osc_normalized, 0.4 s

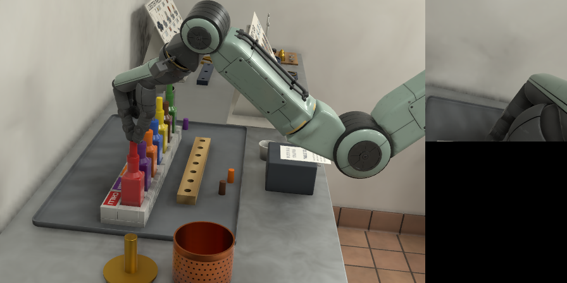R 787 10 189, 6 -2 -100, 86 -50 6, 0, tips 19 47 149, 23 61 150, 8 52 84, -13 49 74. Base. Camera 567 943 594, 7 -91 -40, -99 -10 6

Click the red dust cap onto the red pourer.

[0.000, 0.000, -0.023, -0.006, -0.001, 0.000, 1.00, 0.010, 0.084, -0.040, 0.017, -0.086, -0.041, 0.002, 0.004, -0.020, 0.000, 0.009, -0.014, 0.000, 0.000, 0.000]
